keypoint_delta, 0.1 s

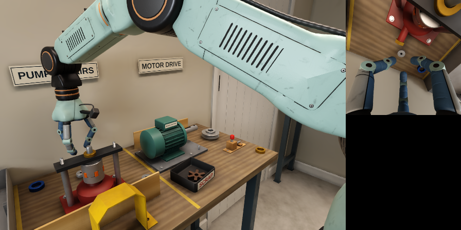R -297 274 542, -1 100 -1, -80 -1 -60, 37, tips 0 -27 147, 23 13 147, -23 13 146. Base. Camera 390, -1 31 95, 100 2 0

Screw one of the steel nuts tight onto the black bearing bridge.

R492543508497500511502500492t500500500i500500499m500500500 B500500500
